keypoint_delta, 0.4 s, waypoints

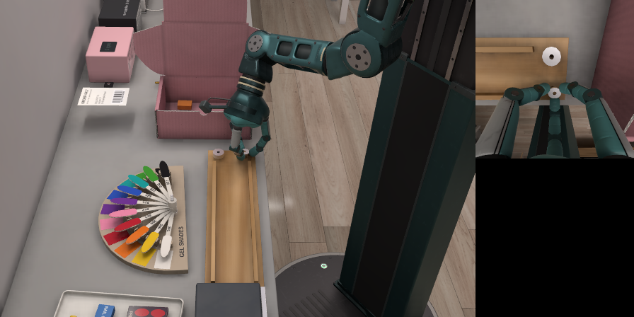R 39 871 1084, 0 100 0, 48 0 88, 18, tips 0 -18 153, 15 9 154, -15 9 154. Base. Camera 897, 2 64 77, 100 -3 0

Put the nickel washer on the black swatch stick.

R501488496502499516486499488t500504498i495497497m505497497 B500500500
